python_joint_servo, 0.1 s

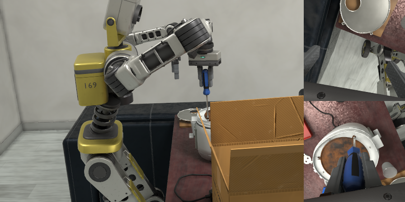R joints 125 28 -105 112 -61 82 14, 356 -70 324, 2 -1 -100, -89 45 -3, 24. L joints 132 98 -120 128 93 -103 31, 287 391 241, 0 0 -100, 0 -100 0, 110. Torso joints 397. Base. Camera 97 -1621 817, 3 94 -33, 100 -6 -7
right.servo_j([2.190, 0.482, -1.834, 1.953, -1.071, 1.431, 0.253])
right.gripper.move(0.024)
left.servo_j([2.309, 1.718, -2.098, 2.231, 1.618, -1.793, 0.546])
left.gripper.move(0.110)
torso.move(0.397)
base.move(0.000, 0.000, 0.000)

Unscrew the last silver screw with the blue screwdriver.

right.servo_j([2.123, 0.510, -1.775, 1.966, -1.124, 1.462, -0.213])
right.gripper.move(0.000)
left.servo_j([2.308, 1.715, -2.099, 2.228, 1.619, -1.792, 0.547])
